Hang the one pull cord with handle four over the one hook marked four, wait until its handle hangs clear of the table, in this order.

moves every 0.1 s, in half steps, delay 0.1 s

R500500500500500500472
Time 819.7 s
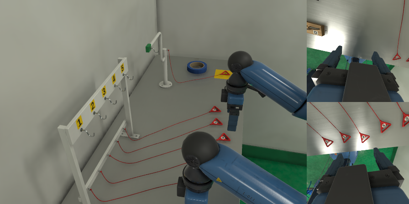C535 R562663443500600500522500598094e627630402 L518663350500600500521500598094e585622309

R500508503
R498522510
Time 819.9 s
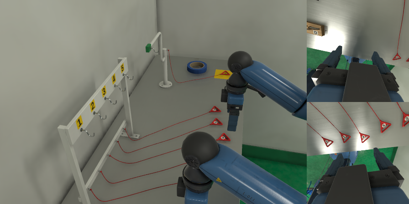C535 R562665443500600500522500598086e627630402 L518663350500600500521500598094e585622309

R498536515500498500500
R496548520500496500500
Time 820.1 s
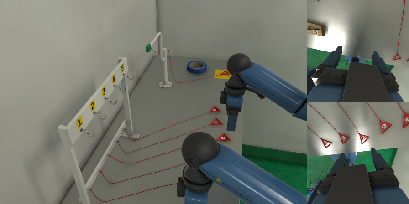C535 R562669445500600500521500598066e627630403 L518663350500600500521500598094e585622309

R496556522
R496562525500498500500
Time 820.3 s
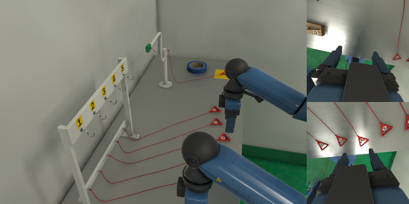C535 R561674447500600500520500598066e626630403 L518663350500600500521500598094e585622309

R495558524500496500500
R495550521
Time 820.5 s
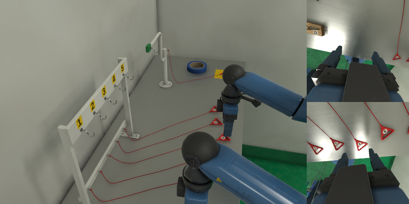C535 R561681450501600499518500598066e626629404 L518663350500600500521500598094e585622309

R496540517501498501500
R498530513
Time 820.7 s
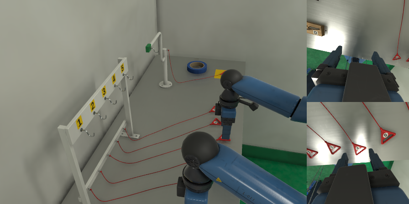C535 R560686452500600500518500598066e625629405 L518663350500600500521500598094e585622309

R501516507
hold
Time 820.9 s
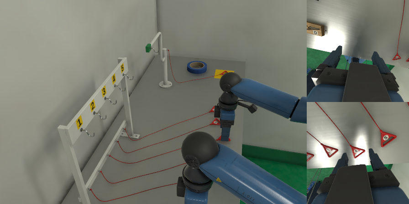C535 R560688453500600500517500598066e625629406 L518663350500600500521500598094e585622309

R500500500
hold
hold
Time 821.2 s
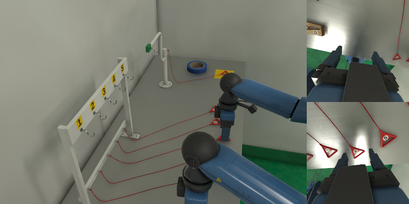C535 R560688453500600500517500598066e625629406 L518663350500600500521500598094e585622309

R501502499
R501506501
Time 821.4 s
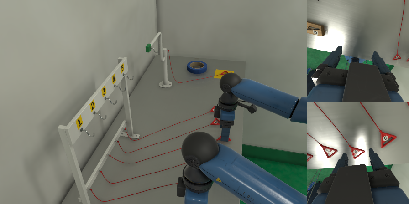C535 R560688453500600500517500598066e625629406 L518663350500600500521500598094e585622309

R501506501500498500500
R501506501
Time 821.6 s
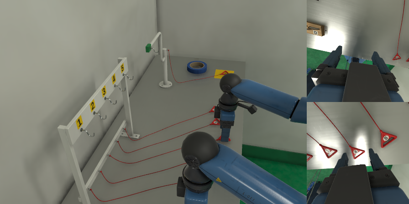C535 R560689453500600500517500598066e625629406 L518663350500600500521500598094e585622309

R501508501
R501508501
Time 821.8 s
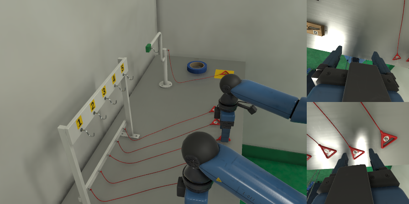C535 R561690453500600500517500599066e625629406 L518663350500600500521500598094e585622309

R501506501
R501508501
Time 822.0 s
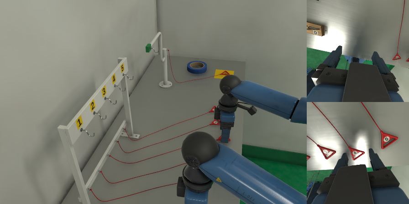C535 R561691454500600500517500599066e625629406 L518663350500600500521500598094e585622309

R500510500
R500510500
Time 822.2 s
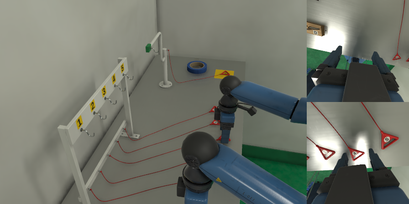C535 R561692454500600500517500599066e625629406 L518663350500600500521500598094e585622309

R500510500
R500512500
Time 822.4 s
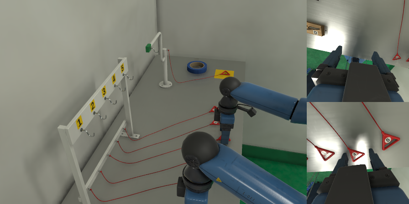C535 R561693454500600500517500599066e624629406 L518663350500600500521500598094e585622309

R500500500
hold
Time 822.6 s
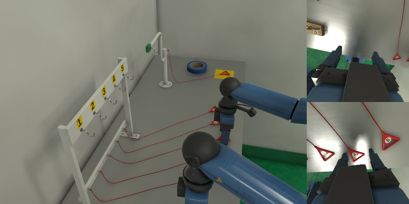C535 R561693453500600500517500599066e624629406 L519663349500600500521500598094e585622309

hold
hold
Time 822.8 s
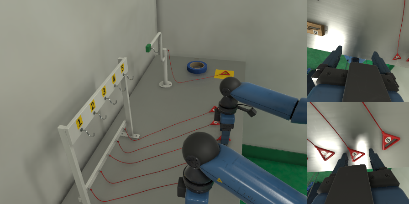C535 R561693454500600500517500599066e624629406 L518663350500600500521500598094e585622309

hold
hold
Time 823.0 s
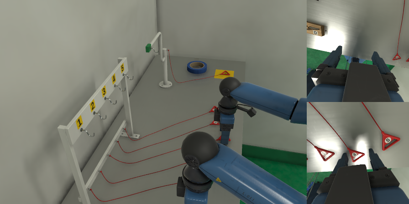C535 R561693454500600500517500599066e624629406 L518663350500600500521500598094e585622309

R501500499500500500460
R500500500500500500460
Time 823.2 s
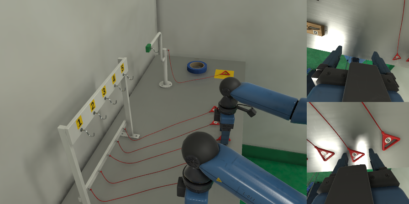C535 R561693454500600500517500599066e625629406 L518663350500600500521500598094e585622309

R500500500500500500460
hold
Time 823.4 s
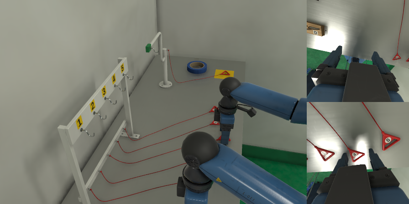C535 R561693454500600500517500599048e624629406 L518663350500600500521500598094e585622309

R501500499500500500460
R500500500500500500460
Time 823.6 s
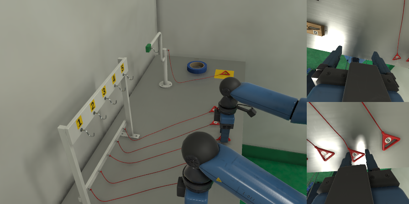C535 R561693454500600500517500599043e625629406 L518663350500600500521500598094e585622309

R500500500500500500490
R500500500500500500490
R500490500500500500490
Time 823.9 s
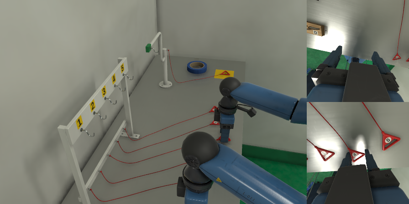C535 R561693454500600500517500599043e624629406 L518663350500600500521500598094e585622309

R500474500
R499456499
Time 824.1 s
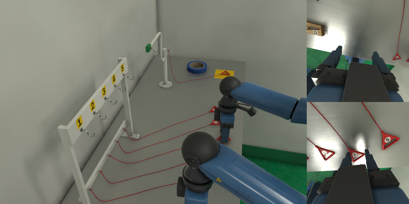C535 R561690454500600500517500599043e625629406 L518663350500600500521500598094e585622309

R497440497500502503500
R485430492500504506500
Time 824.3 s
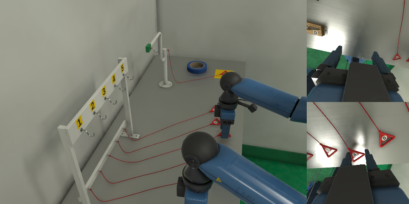C535 R560682453498600500518500598043e625629406 L518663350500600500521500598094e585622309

R467426487499506511500
R450422480498510518500
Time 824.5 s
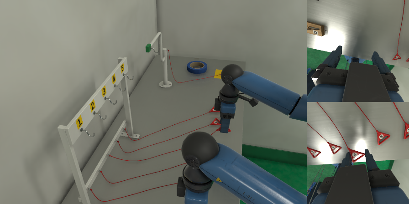C535 R555673451493600500521501598043e624629406 L518663350500600500521500598094e585622309

R439420474497512524500
R433420471499514525500
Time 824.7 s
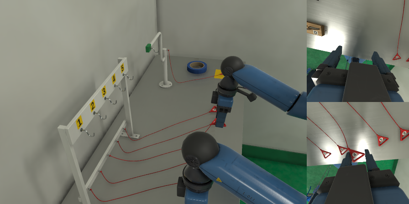C535 R550666449486599500524503597043e622628406 L518663350500600500521500598094e585622309

R431420471499514525500
R431422471499514525500
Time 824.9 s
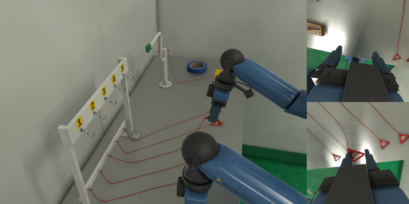C535 R542657446476597501529506595043e620628406 L518663350500600500521500598094e585622309

R431422471499514525500
R431420471499514528500
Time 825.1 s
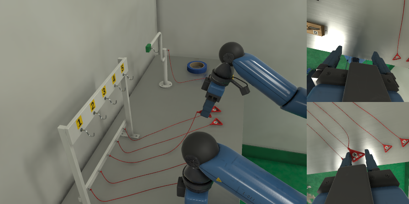C535 R534649443467594502534509594043e617627406 L518663350500600500521500598094e585622309

R431420471499514528500
R429420472499512525500
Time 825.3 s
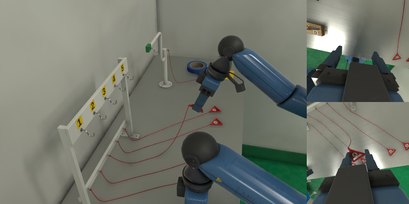C535 R527640440457590504538513592043e614626406 L518663350500600500521500598094e585622309

R429422472499512525500
R431422471499514525500
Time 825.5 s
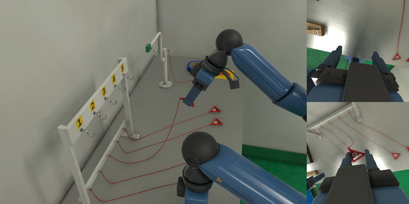C535 R519631437449586506540517590043e610624406 L518663350500600500521500598094e585622309

R431420471499514525500
R429420472499514525500
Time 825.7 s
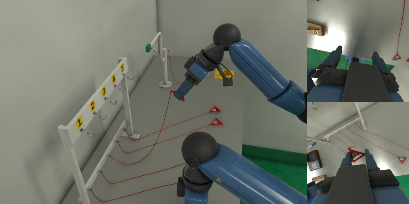C535 R511622433442581509544522587043e605622406 L518663350500600500521500598094e585622309

R429422472499514525500
R429422472500512527500
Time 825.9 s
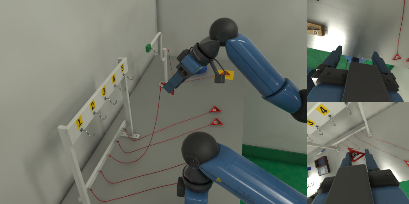C535 R503613430435575512546527585043e600620405 L518663350500600500521500598094e585622309

R431422474500512527500
R431422474499514525500
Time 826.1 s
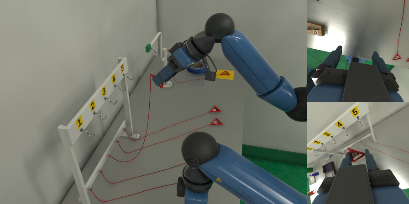C535 R495605428428568515547531582043e595617404 L518663350500600500521500598094e585622309

R431422474499514525500
R436426474499512523500
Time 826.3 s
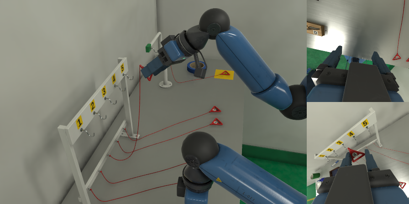C535 R487596425423561519548536580043e590614402 L518663350500600500521500598094e585622309

R446438479499510520500
R456450484499508517500
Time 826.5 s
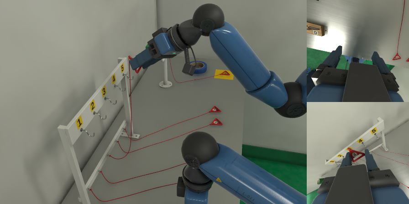C535 R480589422420555522549540577043e585611401 L518663350500600500521500598094e585622309

R467460487501506513500
R481474493501504507500
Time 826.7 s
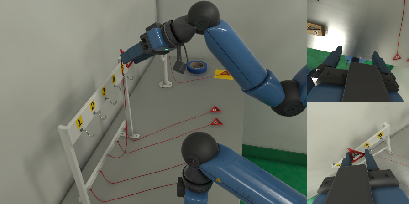C535 R476585421418551524549543576043e583609400 L518663350500600500521500598094e585622309

hold
R500498500500500503500
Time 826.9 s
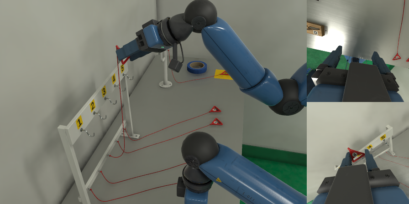C535 R475583420417550525549543576043e582608399 L518663350500600500521500598094e585622309

hold
hold
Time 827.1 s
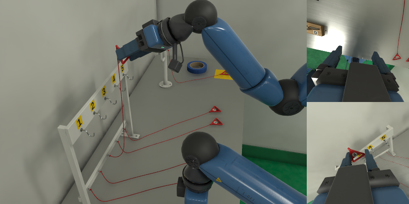C535 R475583420417549525548544576043e582608399 L518663350500600500521500598094e585622309

hold
R492500518
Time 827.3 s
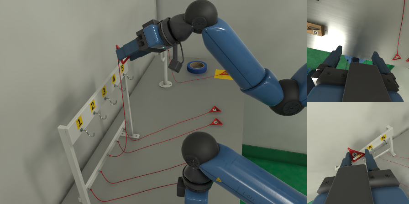C535 R475583421417549525548544576043e582608399 L518663350500600500521500598094e585622309

R487498539
R487500555
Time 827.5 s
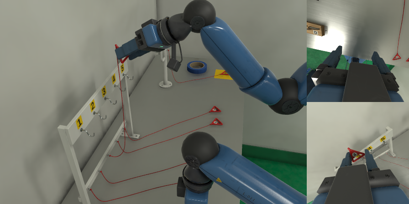C535 R473583426417550525548544576043e582607401 L518663349500600500521500598094e585622309

R494504565499500499500
R508510571
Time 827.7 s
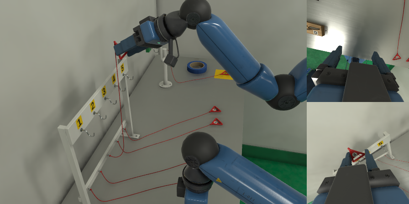C535 R473584434417550524549544576043e581606405 L518663350500600500521500598094e585622309

R521514570
R531526564
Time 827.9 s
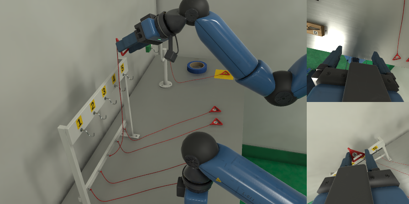C535 R476586442417550524549544576043e583607409 L518663350500600500521500598094e585622309

R541538557
R550552552
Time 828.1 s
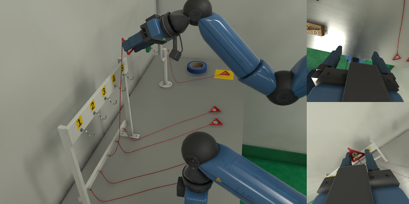C535 R479590446417550524549544576043e587610411 L518663350500600500521500598094e585622309

R556566547
R559578533
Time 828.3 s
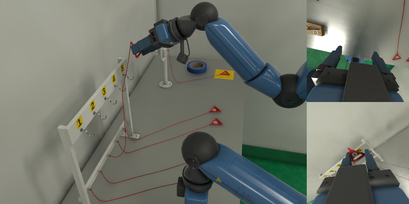C535 R485597451417550524549544576043e594615413 L518663350500600500521500598094e585622309

R558586520501502499500
R558590510
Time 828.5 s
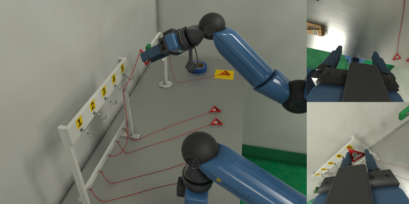C535 R494609454417550525549543576043e602620411 L518663350500600500521500598094e585622309

R554590503
R536596495
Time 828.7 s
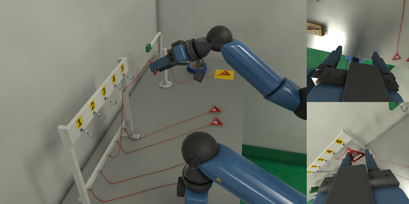C535 R499619454417550525549543576043e610624408 L518663350500600500521500598094e585622309

R515600489
R502606485
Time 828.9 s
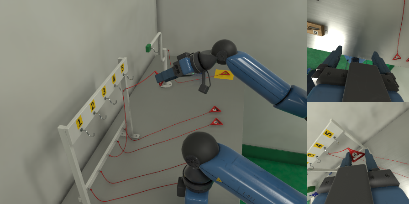C535 R500628453417550525549543576043e615627405 L518663350500600500521500598094e585622309

R494606481
R483600475
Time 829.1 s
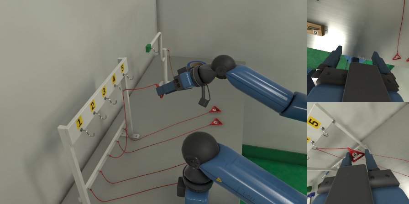C535 R499643451418551525550543576043e618628403 L518663350500600500521500598094e585622309

R470594467
R461588463
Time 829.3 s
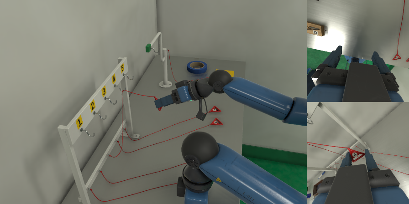C535 R495654447418551525550543576043e618628402 L518663350500600500521500598094e585622309

R452584459
R444576456
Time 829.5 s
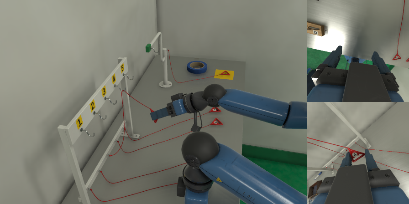C535 R491661443417550525550543576043e615627402 L518663350500600500521500598094e585622309

R443568455
R445552458
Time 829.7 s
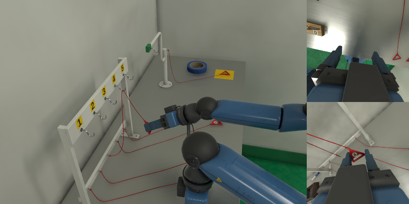C535 R484668439417550526549543576043e609625402 L518663350500600500521500598094e585622309

R452538462
R462524470
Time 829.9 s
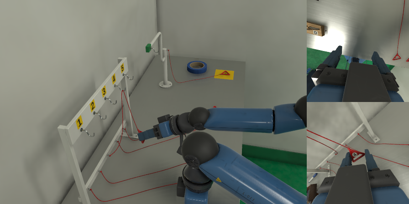C535 R478674434417550525549543576043e602622402 L518663350500600500521500598094e585622309

R473516479
R486508488
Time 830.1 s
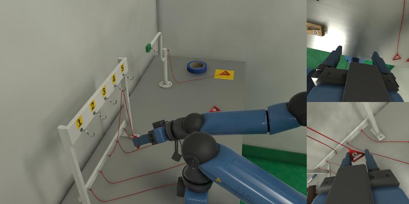C535 R476675432417550525549543576043e598620402 L518663350500600500521500598094e585622309

hold
hold
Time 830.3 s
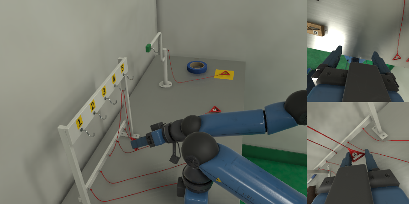C535 R475676431418551525549543576043e598619401 L518663350500600500521500598094e585622309

hold
hold
